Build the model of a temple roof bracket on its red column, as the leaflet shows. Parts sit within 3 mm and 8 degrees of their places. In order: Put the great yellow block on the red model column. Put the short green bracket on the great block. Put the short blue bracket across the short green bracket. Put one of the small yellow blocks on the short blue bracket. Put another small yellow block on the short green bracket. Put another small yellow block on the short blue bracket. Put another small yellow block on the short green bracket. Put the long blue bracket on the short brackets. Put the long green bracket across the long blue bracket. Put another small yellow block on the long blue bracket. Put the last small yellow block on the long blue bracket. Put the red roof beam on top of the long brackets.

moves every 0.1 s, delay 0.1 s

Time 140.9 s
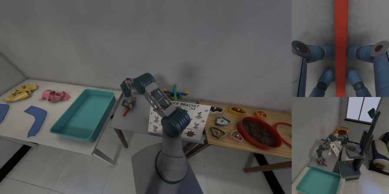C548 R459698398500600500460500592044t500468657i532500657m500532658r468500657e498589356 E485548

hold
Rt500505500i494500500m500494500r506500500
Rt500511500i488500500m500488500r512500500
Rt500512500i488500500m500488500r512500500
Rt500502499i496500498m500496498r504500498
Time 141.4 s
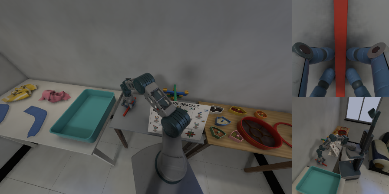C548 R459698398500600500460500592031t500475657i525500658m500525658r475500658e498589356 E485548

Rt500504497i492500495m500492495r508500495
Rt500508495i485500492m500485492r514500492
Rt500510495i483500492m500483492r516500492
Ri485500493m500485493
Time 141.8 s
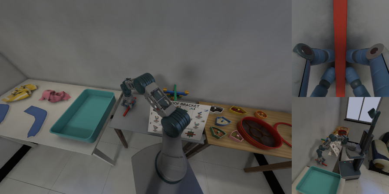C548 R459698398500600500460500592027t500477656i522500656m500523656r477500656e498589356 E485548

hold
hold
R500499500
R500493500
R500486500500501500500
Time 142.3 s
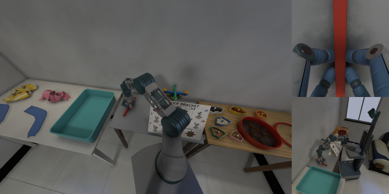C548 R459698398500600500460500592026t500477656i522500656m500522656r477500656e498589356 E485548

R501474500500503500500
R503464499500507500500
R507459499500512500500
R511459498499516500500
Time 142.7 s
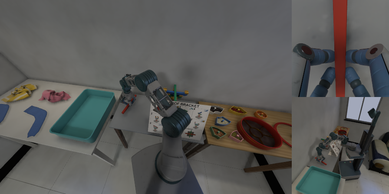C548 R460685398500600500467500595026t500477656i522500656m500522656r477500656e500582353 E485548

R514462498499518500500
R518466497500519500500
R522472496500519499500
R525476495499519499500
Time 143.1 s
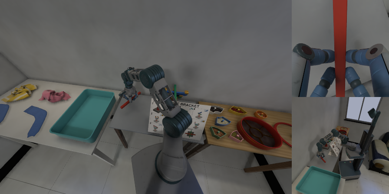C548 R466670397499600501494499600026t500477656i522500656m500522656r477500656e507572349 E485548

R526480495499519500500
R529483494500519500500
R530486494500518500500e524489489
R531488494499518500500
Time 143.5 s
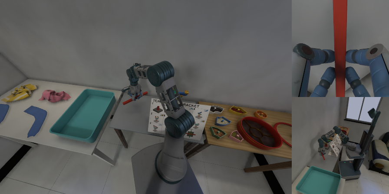C548 R478662395500600501522499598026t500477656i522500656m500522656r477500656e516565344 E485548

R531489495499519500500
R531488495500519499500
R532488495500518499500
R532487496499518500500
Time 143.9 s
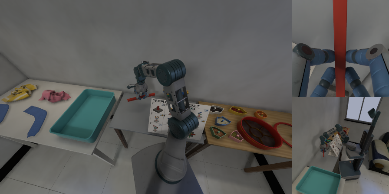C548 R491657392500600501548499588026t500477656i522500656m500522656r477500656e526560339 E485548

R534487498499519500500
R536486499500519500500
R538485499500518500500
R541484500500517500500
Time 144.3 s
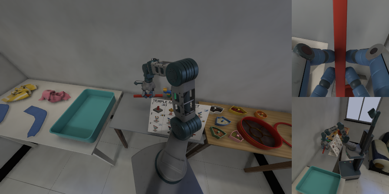C548 R506651392500600500570500571026t500477656i522500656m500522656r477500656e536556334 E485548

R544483503499513499500
R548482505499508499500
R550481508500504500500
R550481510e523500495
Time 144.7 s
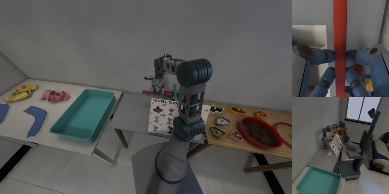C548 R525644393500600500581500559026t500477656i522500656m500522656r477500656e545553329 E485548

R549481512i486499493r515499493e521502499
R549481513i486499493r515499493e518503503
R550483514i486499493r515499493e517504505
R549487514i486499493r515499493e517505508
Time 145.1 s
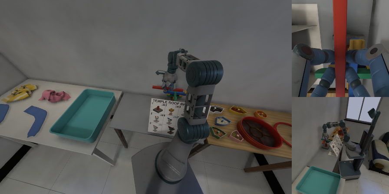C548 R547635399499600500581500558026t500477656i522500656m500522656r477500656e554554329 E485548

R544499512i486499493r515499493
R536511510i486499493r515499493
R521519507i486498493r515498493
R509521503i486498493r515498493
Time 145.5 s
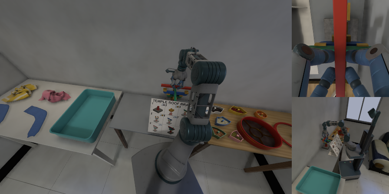C548 R564637404499600500581501558026t500477656i522500656m500522656r477500656e561557333 E485548

R502514500i486498493r515498493
R500505500i486498493r515498493
Ri486498493r515498493
Ri486498493m499485493r515498493
Ri486498493m499485493r515498493
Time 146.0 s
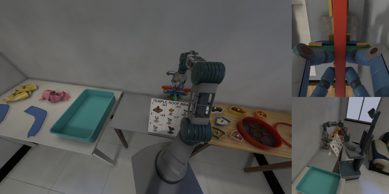C548 R565642405500600500581500558026t500477656i522500656m500522656r477500656e562558335 E485548

Ri486498493m499485493r515498493
R500500500i486498493m499486493r515498493
R499502499i486498493m499486493r515498493
R499504498500501499500i486498493m499485493r515498493
R499505499i486498493m499485493r515498493
R499506500i486498493m499486493r515498493
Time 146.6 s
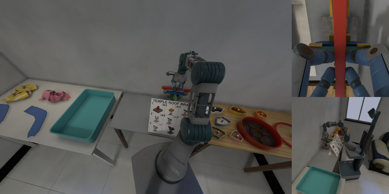C548 R565642404500600500582500558026t500477656i522500656m500522656r477500656e562558335 E485548

R499506499i486498493m499486493r515498493
R499505499i486498493m499486493r515498493
R500503500i486498493m499485493r515498493
R500502500i486498493m499486493r515498493
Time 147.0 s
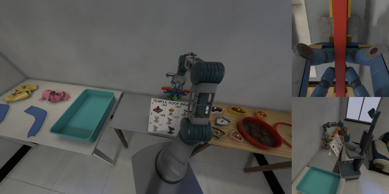C548 R564645404501600500582499558026t500477656i522500656m500522656r477500656e561558335 E485548

Ri486498493m499486493r515498493
Ri486498493m499486493r515498493
Ri486498493m499486493r515498493
Ri486498493m499486493r515498493
Ri486498493m499486493r515498493
R500501500t500506497i489498495m499489495r511498495
Rt500502499i496499498m500496498r504499498
Rt500499500i501500500m500501500r499500500
Rt500497500i503500500m500503500r497500500
Rt500495500i505500500m500505500r495500500
Rt500491501i510500501m500510501r491500501
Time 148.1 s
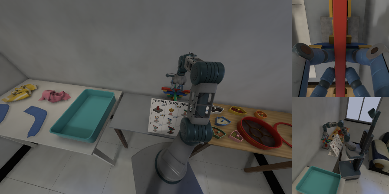C548 R565645404501600500582499558029t500476656i524500656m500524656r476500656e562558335 E485548

Rt500491501i511500501m500510501r490500501
Rt500494501i507500501m500507501r494500501
Rm500503500
hold
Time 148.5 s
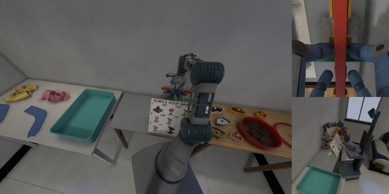C548 R565646404501600500582499558049t500466657i534500657m500534657r466500657e562558335 E485548

R500498500
R500493500
R500486500
R499474497
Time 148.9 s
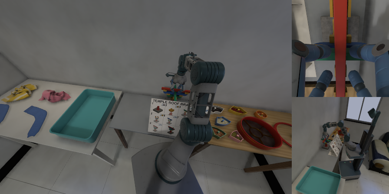C548 R565644404501600500582499558050t500466657i534500657m500534657r466500657e561558335 E485548

R498464491
R494462477
R491465464
R490472457
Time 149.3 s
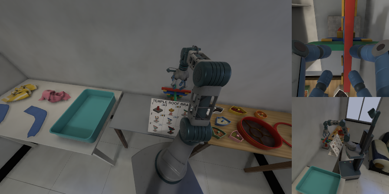C548 R563629397501600501582499558050t500466657i534500657m500534657r466500657e561554328 E485548

R490479457499500501500
R491487466e505494467
R494492477
R497496488
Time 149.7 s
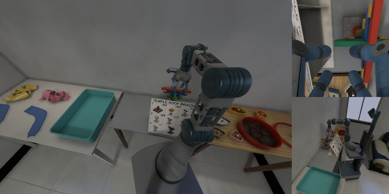C548 R559621382500600501582499558050t500466657i534500657m500534657r466500657e561549310 E485548

hold
hold
hold
hold
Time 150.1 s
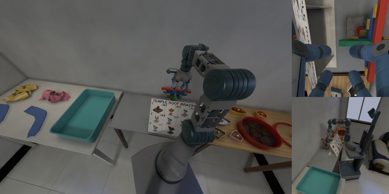C548 R559621380500600500582500558050t500466657i534500657m500534657r466500657e562549308 E485548

hold
hold
hold
hold
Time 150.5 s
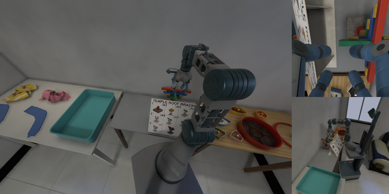C548 R559621380500600500582500558050t500466657i534500657m500534657r466500657e562549308 E485548

hold
hold
hold
hold
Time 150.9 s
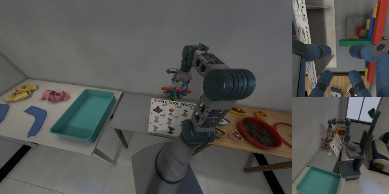C548 R559621380500600500582500558050t500466657i534500657m500534657r466500657e562549308 E485548

done
